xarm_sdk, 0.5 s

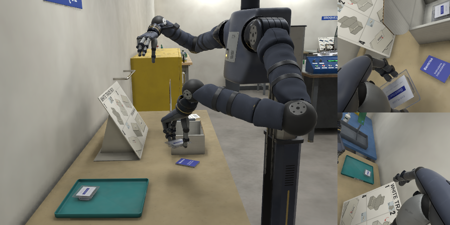R 440 -200 396, 17 30 -94, 47 81 34, 96, tips 15 -12 123, 23 106 124, 6 106 125, -10 40 66, -22 39 59. L 369 186 131, 1 1 -100, -48 88 0, 60, tips 15 -8 124, 24 -84 126, 6 -84 126, -10 -42 58, -22 -41 52. Base. Camera 520 1235 508, -11 -96 -25, -99 12 -3
right.set_servo_cartesian([439.8, -200.3, 395.6, 159.8, -0.1, 150.2])
right.set_gripper_position(850)
right.move_thumb(15.1, -12.3, 123.0)
right.move_index(23.2, 105.5, 124.3)
right.move_middle(6.2, 106.3, 125.3)
right.move_ring(-9.7, 40.1, 66.1)
right.move_little(-21.7, 39.2, 59.4)
left.set_servo_cartesian([368.9, 186.4, 130.6, 179.9, 0.5, -151.2])
left.set_gripper_position(535)
left.move_thumb(15.2, -8.3, 124.5)
left.move_index(23.9, -83.8, 125.8)
left.move_middle(6.5, -83.7, 125.6)
left.move_ring(-10.0, -41.8, 57.7)
left.move_little(-21.8, -40.9, 52.1)
base.move(0.0, 0.0, 0.0)

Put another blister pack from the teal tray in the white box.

right.set_servo_cartesian([440.0, -200.4, 395.5, 159.8, -0.1, 150.2])
right.move_thumb(14.9, -12.0, 123.1)
right.move_index(22.6, 105.7, 124.2)
right.move_middle(5.5, 106.3, 125.3)
right.move_ring(-9.8, 40.2, 66.0)
right.move_little(-21.4, 38.9, 60.0)
left.set_servo_cartesian([300.0, 80.7, 131.8, 180.3, 0.1, -173.7])
left.set_gripper_position(405)
left.move_thumb(15.3, -15.2, 124.3)
left.move_index(23.7, -80.8, 125.8)
left.move_middle(6.4, -79.4, 125.4)
left.move_ring(-10.5, -41.1, 58.3)
left.move_little(-21.0, -41.0, 52.8)
base.move(0.1, 0.0, 0.0)
